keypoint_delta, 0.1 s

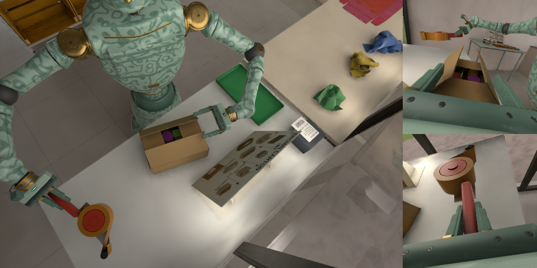R -455 838 77, 66 61 -44, -61 10 -78, 22. L 33 830 394, -94 6 -35, -35 1 94, 98. Base. Camera 1765, 4 92 39, 100 -5 0

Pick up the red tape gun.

R507455521485518508511518543 L501531501505482487496483511 B500500500
